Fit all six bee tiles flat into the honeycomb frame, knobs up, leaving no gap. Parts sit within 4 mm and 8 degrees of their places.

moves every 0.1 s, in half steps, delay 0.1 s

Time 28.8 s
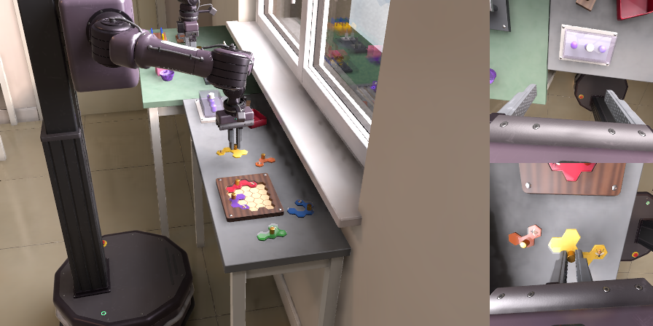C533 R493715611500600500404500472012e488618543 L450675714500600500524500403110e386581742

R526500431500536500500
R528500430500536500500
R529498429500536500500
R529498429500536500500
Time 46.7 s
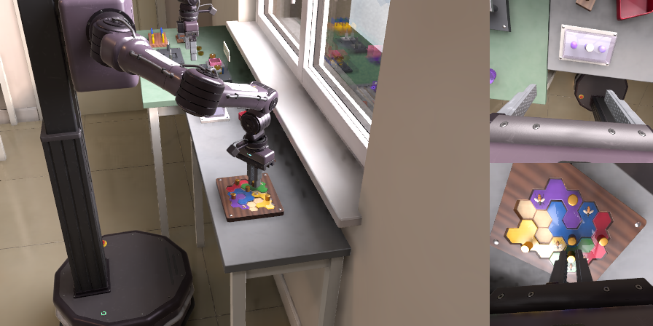C533 R507724573500600500426500567012e473622516 L450675713500600500524500403110e386581742

R499506498500502500510
R499504498
hold
hold
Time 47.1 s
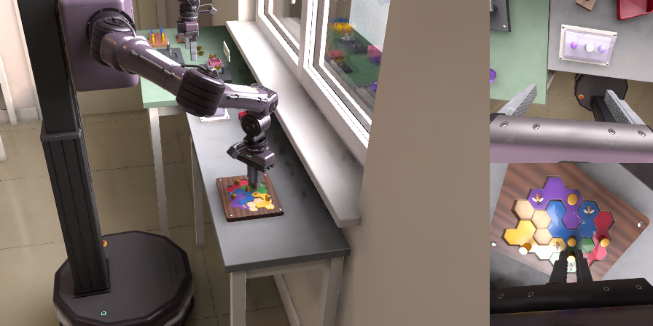C533 R507726573500600500426500568013e473622517 L450675714500600500524500403110e386581742

hold
hold
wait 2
R497490500
R498480501500498500510
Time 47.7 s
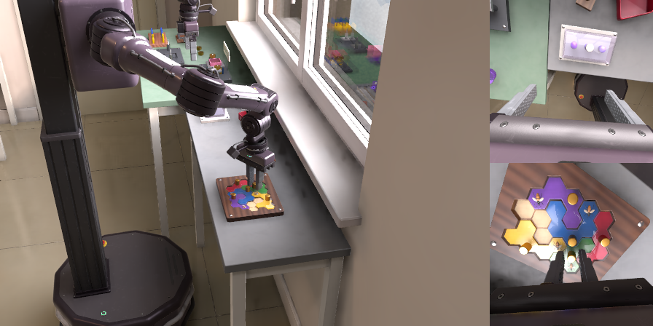C533 R507725573500600500427500568022e473622517 L450675714500600500524500403110e386581742

R500470507500492500500
R501468519500482500500
R505478544500462500500
R512490571500444500500
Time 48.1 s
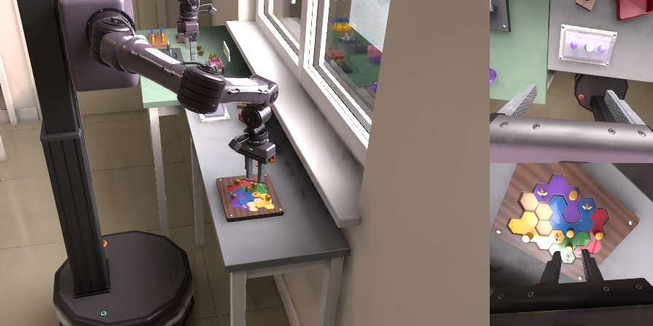C533 R507720576500600500420500560032e474620517 L450675713500600500524500403110e386581742

R515498588500434500500e550500578
R516500600500432500500e550496588
R517498604500432500500
R515496601500432500500
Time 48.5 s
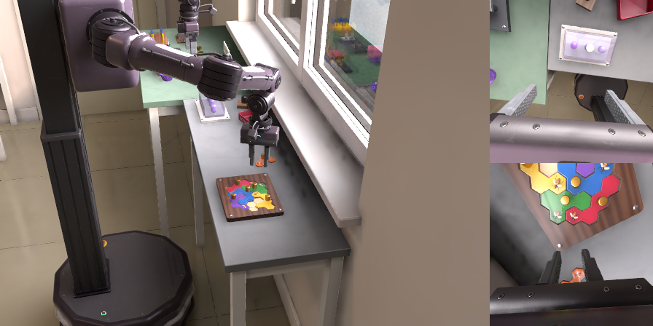C533 R511719597500600500401500514032e483620532 L450675714500600500524500403110e386581742

R514496589502434499500
R510500574502438499500
R508504548500456497500
R505506524502476499500
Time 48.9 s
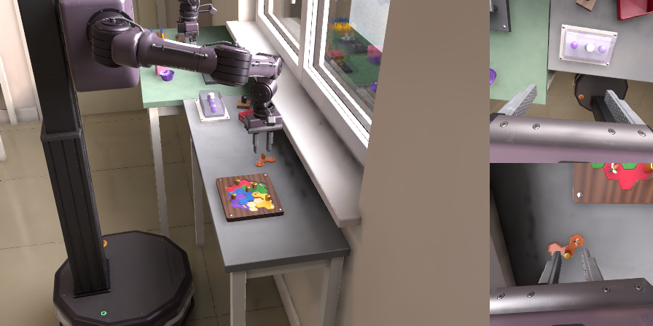C533 R514719615500600500406500466032e489619551 L450675714500600500524500403110e386581742

hold
R499500498500498500500
hold
hold
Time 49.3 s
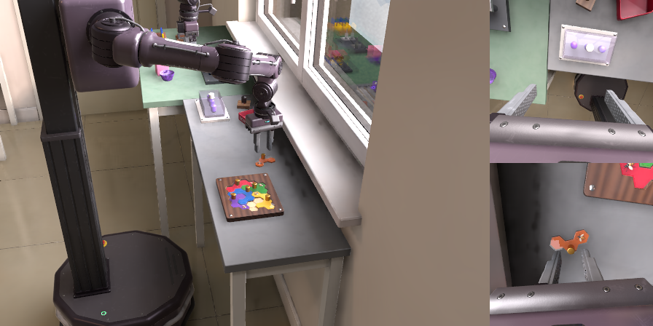C533 R515720617500600500408500460032e490620555 L450675714500600500524500403110e386581742

hold
hold
hold
R499500496
hold
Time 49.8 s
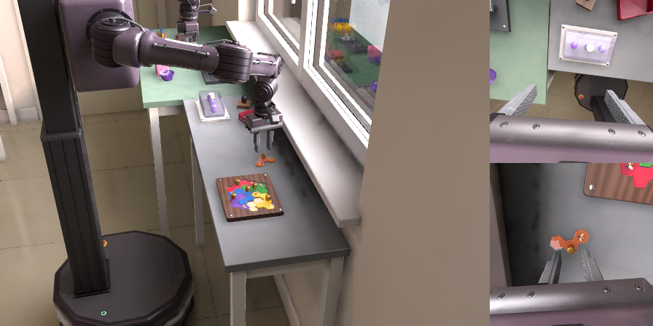C533 R515720617500600500408500460032e490620555 L450675714500600500524500403110e386581742

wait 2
R498500497
R498504497
R499514498
R499520498
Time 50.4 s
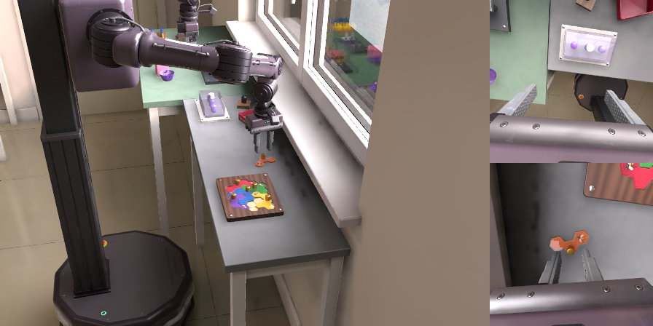C533 R515721617500600500408500460032e490620555 L450675714500600500524500403110e386581742

R499522498
R499522498500500500468
R499516498
R499508498
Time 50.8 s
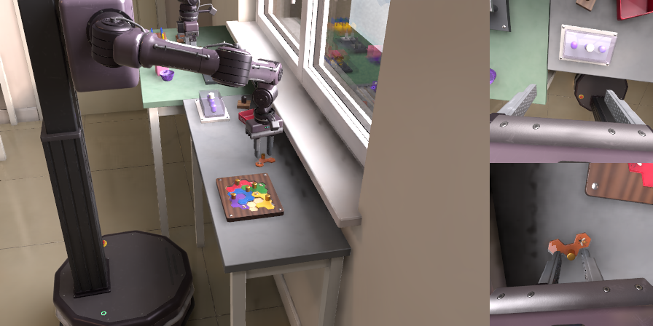C533 R515726617500600500408500460032e489623556 L450675714500600500524500403110e386581742

hold
hold
hold
hold
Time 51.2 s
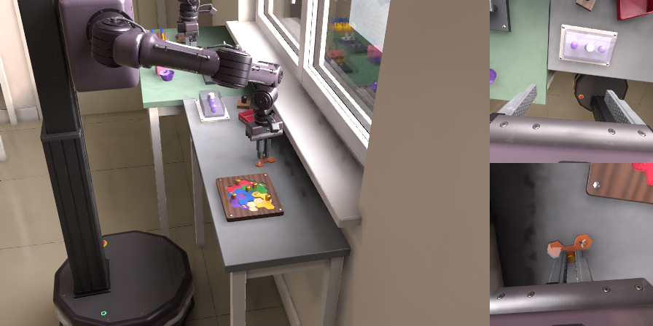C533 R515727617500600500408500460012e489623556 L450675714500600500524500403110e386581742

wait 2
R498492497
R498482497e502484499
R499464498
R498450497
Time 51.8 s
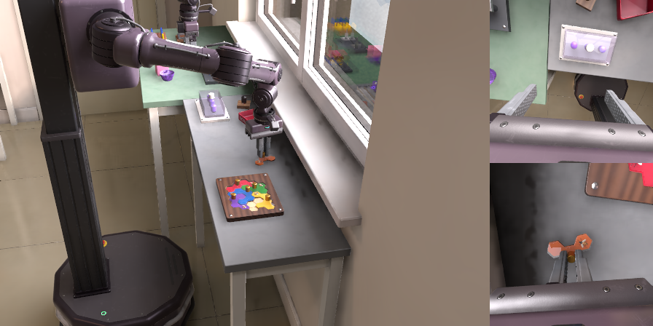C533 R515724617500600500408500460012e490622556 L450675714500600500524500403110e386581742

R497452490500496500500
R496462478500492500500
R490480456500484500500
R487492432500478500500
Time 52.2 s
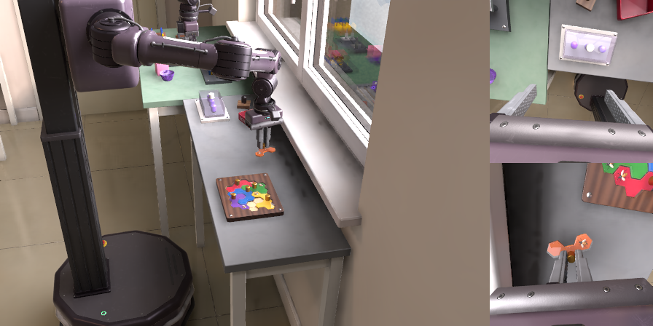C533 R514715614500600500410500456012e490617552 L450675714500600500524500403110e386581742

R484498415500474500500
R483498403500472500500
R482500401500472500500e470484423
R482500401500472500500e465484426 Le507498500
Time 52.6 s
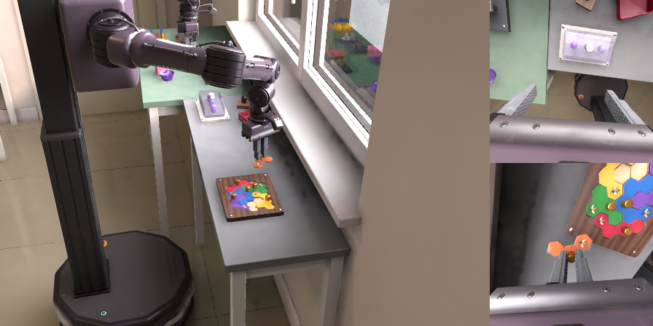C533 R511715595501600500421500439012e485614536 L450675714500600500524500403110e386581742

R482498401500472500500e458488426
R482500401500472500500e455486429
R482502401500472500500
R483498406500474500500
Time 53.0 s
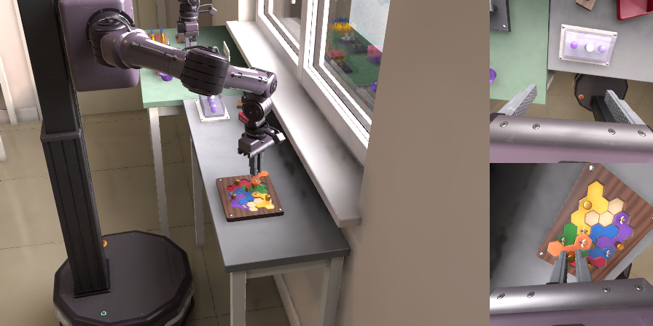C533 R507715573500600500436501423012e476610519 L450675714500600500524500403110e386581742

R484500417498474501500
R486504431498476501500
R492508456500484500500
R496510478499492498500
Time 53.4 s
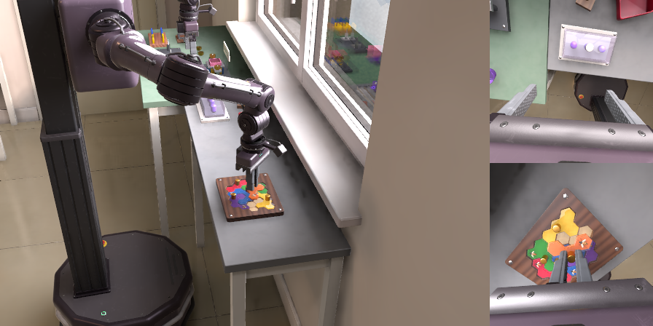C533 R505716556500600500451500413012e465610507 L450675713500600500524500403110e386581742

R497506492499496498500
hold
hold
hold
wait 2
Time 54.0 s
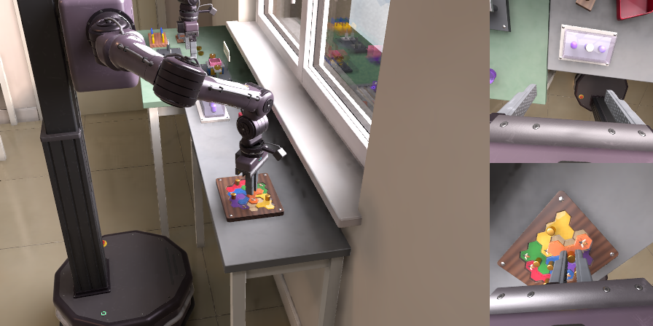C533 R504717555501600500454500411012e463611505 L450675713500600500524500403110e386581742

R500498503
hold
hold
hold
R497506500
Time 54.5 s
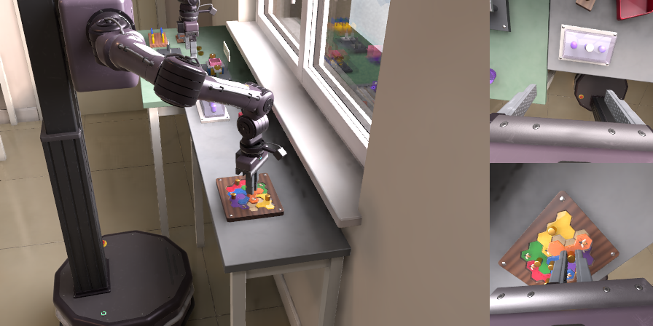C533 R505717555501600500454500411012e463611506 L450675713500600500524500403110e386581742

R497516500
R500520500
R500520500
R500516500
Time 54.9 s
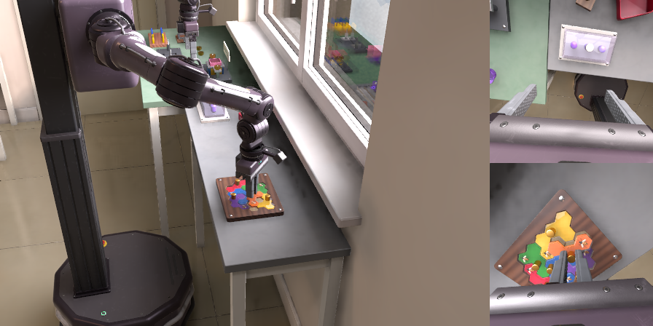C533 R505721555500600500454500411012e464611507 L450675713500600500524500403110e386581742

R497514500
R497512500
R497510500
R497508500
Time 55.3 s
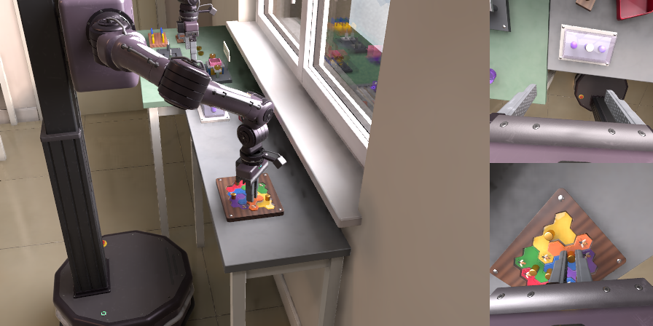C533 R505724555501600500454500411012e465613507 L450675713500600500524500403110e386581742

R497506500500500500510
hold
R500500500
hold
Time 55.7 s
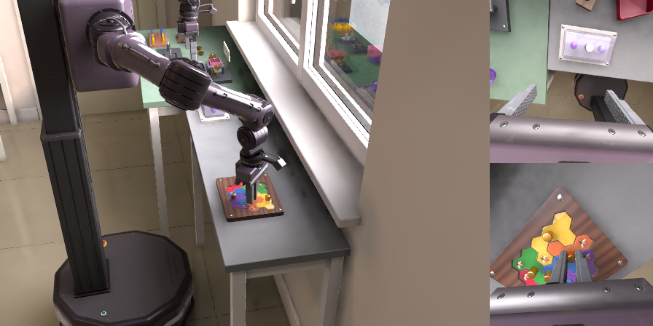C533 R505725555500600500454500411016e466613508 L450675713500600500524500403110e386581742

hold
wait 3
R497492500
R497480500500500500538
R491462502
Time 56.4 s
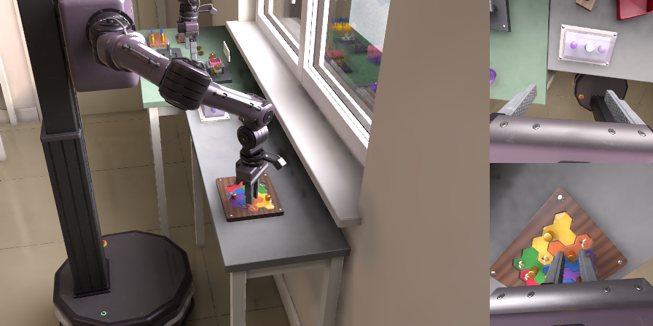C533 R505724555500600500454500411022e466613508 L450675713500600500524500403110e386581742

R482446506
R462436516
R442438526e478482484 Le504498499
R431448531e484486489
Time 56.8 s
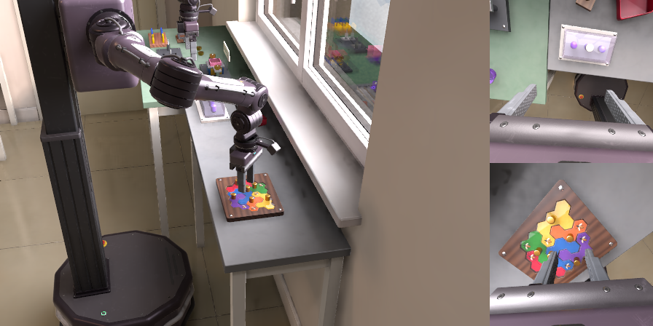C533 R499713558501600500454501411050e461611504 L450675713500600500524500403110e386581742

R434460529e486490491
R453478520
R473492510
hold
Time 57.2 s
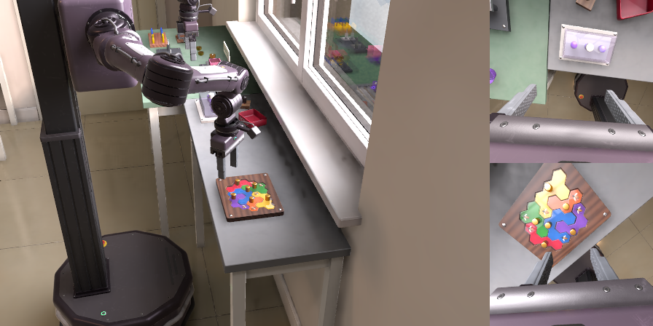C533 R487705563501600500454500411060e458608502 L450675714500600500524500403110e386581742

R497500500
hold
hold
hold
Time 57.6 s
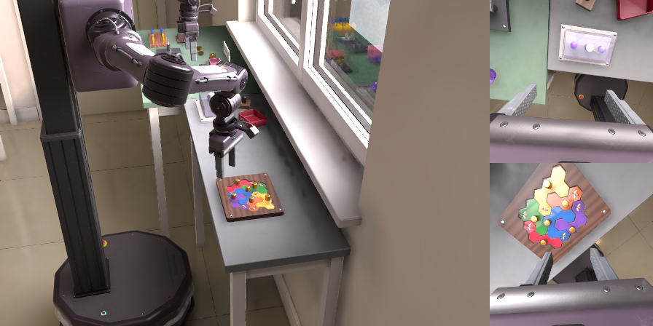C533 R486706563500600500454500411060e458608502 L450675713500600500524500403110e386581742

hold
hold
hold
hold
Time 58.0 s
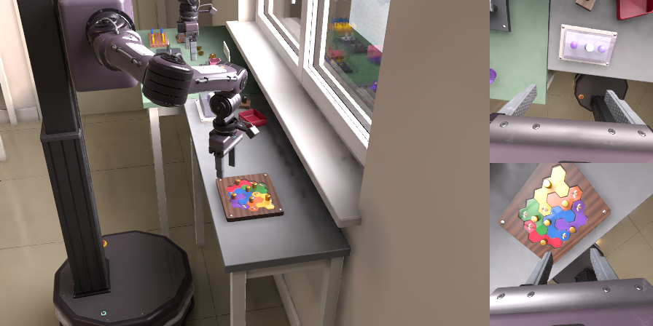C533 R486706563500600500454500411060e458608502 L450675713500600500524500403110e386581742

done
